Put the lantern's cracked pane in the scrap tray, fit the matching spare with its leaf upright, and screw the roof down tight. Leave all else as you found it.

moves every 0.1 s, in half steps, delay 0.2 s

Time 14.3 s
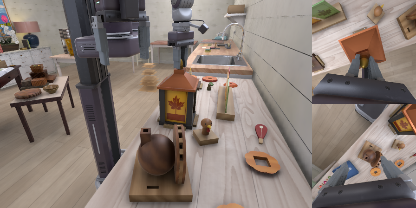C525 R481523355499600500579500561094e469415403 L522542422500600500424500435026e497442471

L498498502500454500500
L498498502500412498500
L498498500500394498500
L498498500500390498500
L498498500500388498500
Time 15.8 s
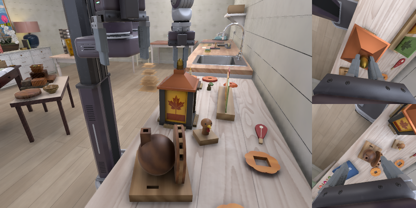C525 R481523355499600500579500561094e468415403 L522542423500600500598500520026e497443471

L498498500500390498500
L500498500500390498500
L500498500500388498500
L500498500500388498500
L500498500500390498500
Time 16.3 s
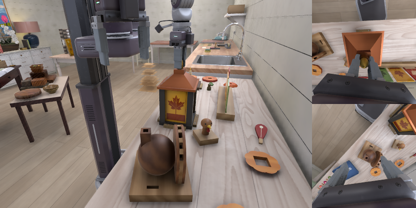C525 R481523355500600500579500561094e469415403 L522542423499600500543500590026e497443472

L500498500502390498500
L500498500502390498500
L500498500502390498500
L500498500500390498500
L500498500500390498500
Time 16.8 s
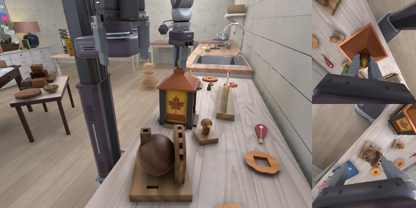C525 R481523355500600500579500561094e468415403 L522542422500600500435500576026e497443472

L498498500500390498500
L498498502500388498500
L498498502500396498500
L498498502500436498500
L498498502500478498500
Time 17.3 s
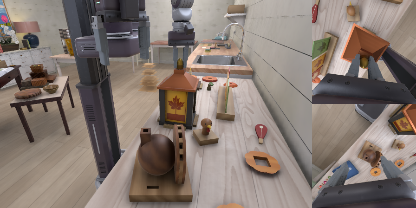C525 R481523355499600500579500561094e469415403 L522542422500600500401500485026e497443472

hold
hold
L498498502500500500512
hold
hold
hold
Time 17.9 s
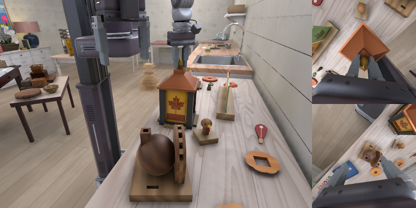C525 R481523355499600500579500561094e469415403 L522542422500600500403500475028e497443472

L500498502500508500500
L500498502500546500500
L498498502500588500500
L498500502498606500500
L498500502498610500500
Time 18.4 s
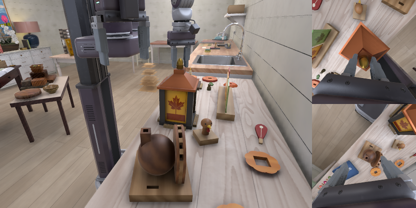C525 R481523355499600500579500561094e468415403 L522542422500600500400500498038e497443472

L500498502500610500500
L500498502500610500500
L498498502500610502500
L498498502500610502500
L500498502500610500500
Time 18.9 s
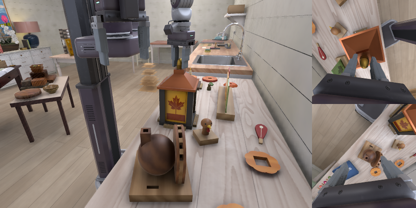C525 R481523355500600500579500561094e468415403 L522542422500600500448500585038e497443472

L500498502500610500500
L498498502500610502500
L498500502500610502500
L498500502498610500500
L498498502498610500500
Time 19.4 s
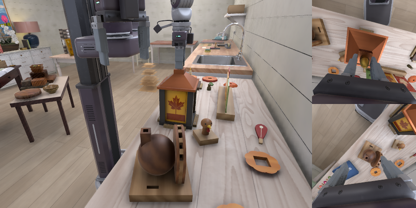C525 R481523355500600500579500561094e468415403 L522542422500600500538500593038e497443472

L500498504500610500500
Re500504498 L500498504500610500500e503496494
L498498502500610500500
L498498502500610500500
L498500502500610500500
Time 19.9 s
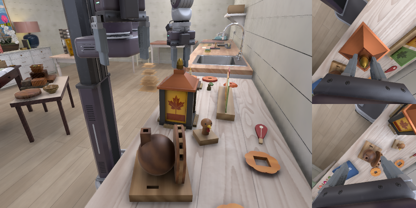C525 R481523355500600500579500561094e468415403 L522542422500600500600500504038e497442471

L500498502500610502500
L500498502500610502500
L500498502500610500500
L498500502500610500500
L498498502498610500500
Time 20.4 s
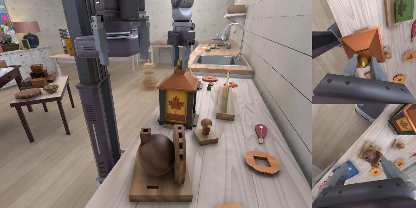C525 R481523355500600500579500561094e468415403 L522542422500600500554500416038e497442471

L498498502498610500500
L498498502500610500500
L498498502500610500500
L500498502500602502500
L500498502500564502500
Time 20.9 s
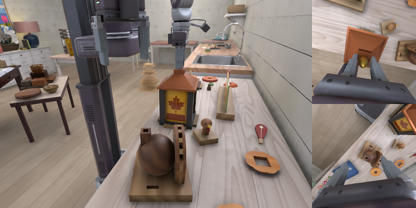C525 R481523355500600500579500561094e468415403 L522542422500600500455501411038e497442471

L500500502498522500500
hold
L498498504500498500462
hold
L498498502500500500500
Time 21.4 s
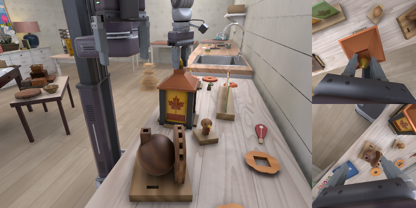C525 R481523355499600500579500561094e468415403 L522542422500600500424500435038e497442471

hold
L498498500500492500500
L498498500500454500500
L498498500500412498500
L498498500500392498500
